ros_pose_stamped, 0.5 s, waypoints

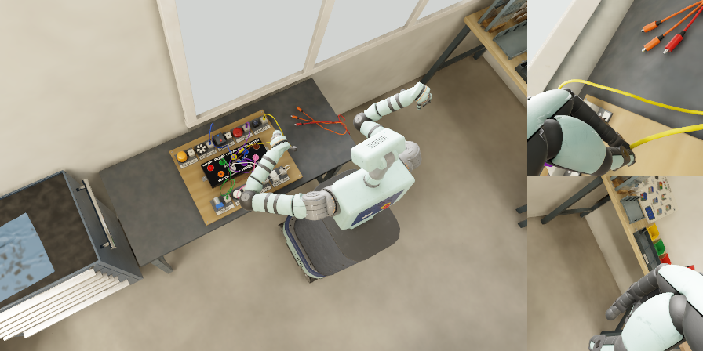R 270 -519 1059, -25 -4 -97, 17 -99 0, 11, tips 13 23 104, 13 55 105, 5 37 62. L 478 158 891, 0 1 -100, -92 40 1, 0, tips 13 -34 105, 14 -42 105, 5 -38 53. Base. Camera -154 722 2694, 26 -22 -94, -47 -88 7
right_pose: {position: {x: 0.2698, y: -0.5192, z: 1.0592}, orientation: {x: 0.988, y: 0.082, z: -0.129, w: 0.011}}
right_gripper: {position: 0.0106}
right_thumb: {thumb_x: 0.0130, thumb_y: 0.0227, thumb_z: 0.1042}
right_index: {index_x: 0.0131, index_y: 0.0553, index_z: 0.1049}
right_middle: {middle_x: 0.0055, middle_y: 0.0365, middle_z: 0.0622}
left_pose: {position: {x: 0.4779, y: 0.1580, z: 0.8913}, orientation: {x: -0.549, y: 0.836, z: 0.003, w: 0.000}}
left_gripper: {position: 0.0000}
left_thumb: {thumb_x: 0.0127, thumb_y: -0.0340, thumb_z: 0.1048}
left_index: {index_x: 0.0141, index_y: -0.0418, index_z: 0.1051}
left_middle: {middle_x: 0.0052, middle_y: -0.0377, middle_z: 0.0533}
base: {forward: 0.0000, left: 0.0000, turn_left: 0.000}

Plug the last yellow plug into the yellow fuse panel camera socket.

right_pose: {position: {x: 0.2699, y: -0.5196, z: 1.0589}, orientation: {x: 0.988, y: 0.082, z: -0.129, w: 0.010}}
right_thumb: {thumb_x: 0.0127, thumb_y: 0.0229, thumb_z: 0.1040}
right_index: {index_x: 0.0126, index_y: 0.0559, index_z: 0.1047}
right_middle: {middle_x: 0.0055, middle_y: 0.0366, middle_z: 0.0622}
left_pose: {position: {x: 0.4869, y: 0.1202, z: 0.9547}, orientation: {x: -0.553, y: 0.833, z: -0.001, w: -0.002}}
left_gripper: {position: 0.0003}
left_thumb: {thumb_x: 0.0144, thumb_y: -0.0500, thumb_z: 0.0985}
left_index: {index_x: 0.0170, index_y: -0.0274, index_z: 0.0991}
left_middle: {middle_x: 0.0052, middle_y: -0.0377, middle_z: 0.0531}
base: {forward: 0.0000, left: 0.0001, turn_left: 0.000}
